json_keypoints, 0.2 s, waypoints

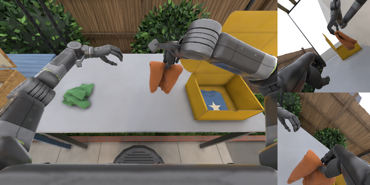R 446 -120 307, 14 1 -99, 99 4 14, 1, tips 15 33 124, 22 49 125, 2 49 126, -13 47 122, -27 49 109. L 589 123 202, 6 -67 -74, -7 74 -67, 33, tips 15 -23 124, 21 -71 125, 4 -71 125, -12 -72 121, -28 -74 109. Base. Head 0 54. Camera 74 0 631, 57 0 -82, 0 -100 0
{"right": {"points": [430.2, -120.9, 425.9, 435.9, -120.1, 305.6, 457.0, -119.3, 308.5], "thumb": [14.9, 32.7, 124.4], "index": [21.8, 49.4, 125.4], "middle": [1.7, 48.9, 126.0], "ring": [-12.8, 46.7, 121.8], "little": [-27.2, 49.3, 109.4]}, "left": {"points": [581.4, 203.5, 290.6, 587.1, 142.9, 183.9, 590.8, 103.7, 219.5], "thumb": [15.0, -22.7, 124.1], "index": [21.1, -70.7, 125.0], "middle": [3.9, -70.8, 125.2], "ring": [-12.5, -71.9, 121.2], "little": [-27.5, -73.6, 108.9]}, "base": [0.0, 0.0, 0.000], "head": [0.001, 0.949]}

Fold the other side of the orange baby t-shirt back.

{"right": {"points": [430.1, -121.1, 426.5, 436.5, -120.4, 306.3, 456.3, -119.6, 309.0], "thumb": [19.0, 67.6, 108.9], "index": [18.4, 29.6, 116.1], "middle": [5.4, 38.1, 120.0], "ring": [-12.7, 46.5, 121.7], "little": [-27.1, 50.0, 109.4]}, "left": {"points": [582.1, 202.7, 289.7, 587.8, 142.4, 182.7, 591.5, 102.7, 218.7], "thumb": [14.8, -23.3, 124.2], "index": [21.0, -70.8, 124.8], "ring": [-12.5, -72.0, 121.2], "little": [-27.5, -73.7, 108.9]}, "base": [-0.5, 0.0, 0.000], "head": [0.002, 0.948]}
